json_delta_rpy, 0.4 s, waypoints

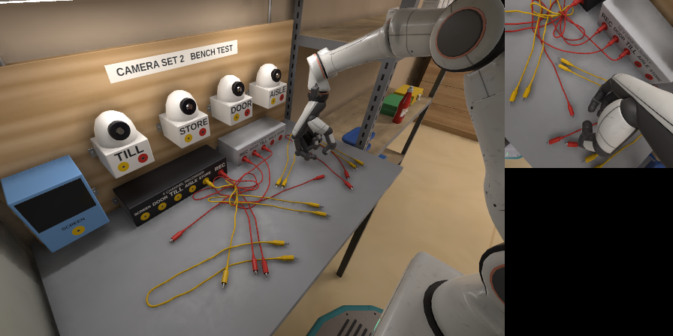R 541 -240 859, -67 -6 -74, 70 27 -66, 11, tips 24 44 154, 25 90 157, 9 62 106, -14 57 93, -30 55 84. Base. Camera 240 401 1344, 55 -55 -63, -71 -71 0

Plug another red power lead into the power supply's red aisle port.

{"arm": {"position": {"x": -31.4, "y": -7.6, "z": -0.9}, "rotation": {"roll": 14.6, "pitch": -6.5, "yaw": 18.8}, "thumb": {"thumb_x": 0.1, "thumb_y": 0.1, "thumb_z": 0.0}, "index": {"index_x": 0.0, "index_y": -0.3, "index_z": -0.1}, "middle": {"middle_x": -0.1, "middle_y": 0.2, "middle_z": 0.3}, "ring": {"ring_x": -0.1, "ring_y": 0.1, "ring_z": -0.2}, "little": {"little_x": -0.3, "little_y": 0.2, "little_z": -0.5}}}
